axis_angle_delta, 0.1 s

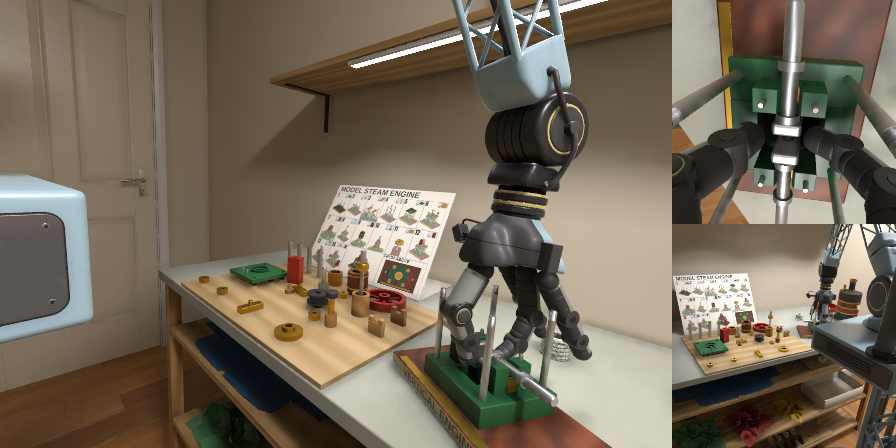R 568 -232 883, -10 5 -99, 85 -52 -11, 31, tips 0 -28 176, 30 125 157, 0 26 178, -30 125 157. Camera 132 -349 1096, 73 66 -15, 68 -74 5

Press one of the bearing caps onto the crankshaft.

position: 0.0 0.0 1.3; gripper: 3.0; thumb: 0.0 0.0 0.0; index: 0.0 0.0 0.0; middle: 0.0 0.0 0.0; ring: 0.0 0.0 -0.1
